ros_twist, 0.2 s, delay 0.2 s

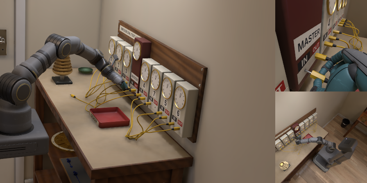R 609 212 95, 65 0 -76, 0 -100 0, 2, tips 15 28 90, 16 47 91, 6 38 52. Base. Camera -154 -1543 760, 40 86 -33, 92 -39 9

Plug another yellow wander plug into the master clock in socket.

twist: {linear: {x: 0.000, y: 0.000, z: 0.000}, angular: {x: 0.00, y: 0.00, z: 0.00}}
gripper: {position: 0.000}
thumb: {thumb_x: 0.002, thumb_y: 0.012, thumb_z: -0.012}
index: {index_x: 0.003, index_y: -0.009, index_z: -0.008}
middle: {middle_x: 0.000, middle_y: 0.000, middle_z: 0.000}
cmd_vel: {linear: {x: 0.000, y: 0.000}, angular: {z: 0.00}}
